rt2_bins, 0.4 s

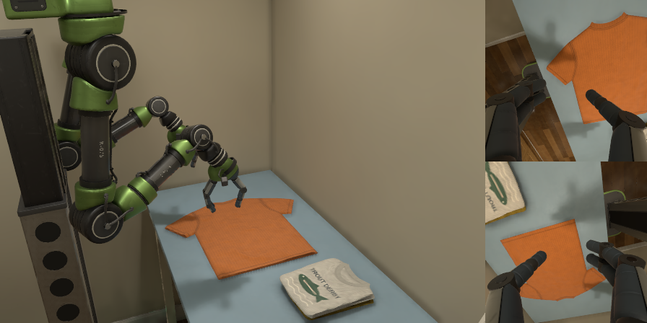R 378 -135 1063, 0 0 -100, -98 19 0, 60, tips 0 -39 145, 12 38 147, -12 38 147. L 331 226 1063, 0 0 -100, 94 -35 0, 60, tips 0 39 145, 12 -38 147, -12 -38 147. Base. Camera 37 -1225 1693, 32 86 -39, 93 -36 -3

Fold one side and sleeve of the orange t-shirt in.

0 127 128 112 128 128 128 134 128 128 128 128 128 128 128 128 128 128 128 112 128 128 128 134 128 128 128 128 128 128 128 128 128 128 128 128
